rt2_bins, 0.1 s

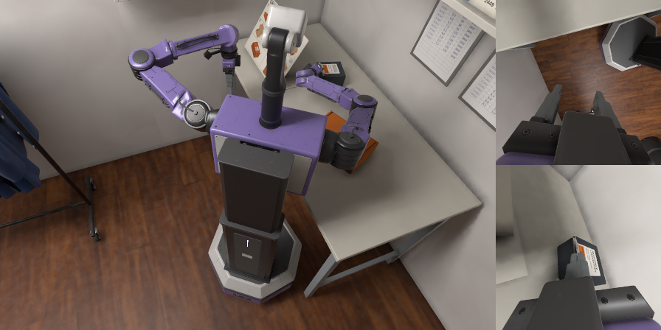R 743 -92 96, 91 -23 -34, 18 -52 83, 0. L 420 264 194, 0 -1 -100, -97 -25 0, 60. Base. Camera -589 -117 1086, 55 16 -82, 29 -96 1

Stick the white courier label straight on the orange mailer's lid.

0 128 128 132 128 128 128 255 128 128 128 128 128 128 92 128 128 128
